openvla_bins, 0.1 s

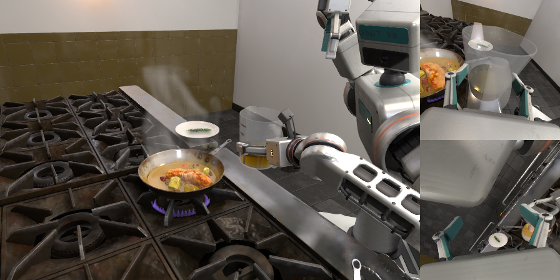R 361 -261 931, -3 91 41, -24 40 -89, 144. L 140 13 855, -34 -8 94, 94 -11 33, 109. Camera 465, 3 -91 -41

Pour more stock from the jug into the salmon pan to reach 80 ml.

128 128 128 128 128 128 255 122 127 122 124 124 123 175
